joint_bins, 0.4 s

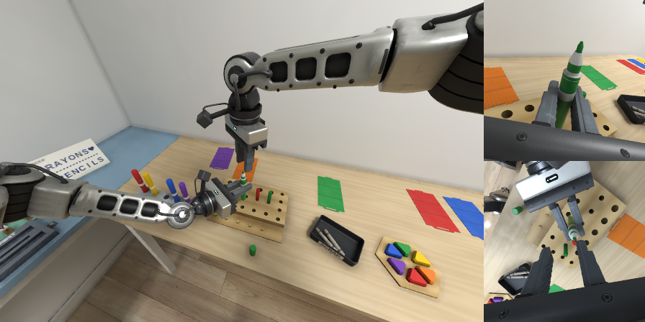R joints 112 6 -108 81 -65 80 -54, 444 26 241, -1 0 -100, 83 55 -1, 32. L joints 71 44 -115 112 -59 -35 -51, 466 23 129, 66 -74 -14, -74 -67 0, 17. Torso joints 433. Base. Head 5 40. Camera 125 7 515, 76 6 -64, 8 -100 0

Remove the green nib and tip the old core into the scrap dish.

119 124 124 120 122 122 124 73 128 128 128 128 128 128 128 0 128 128 128 128 128 128
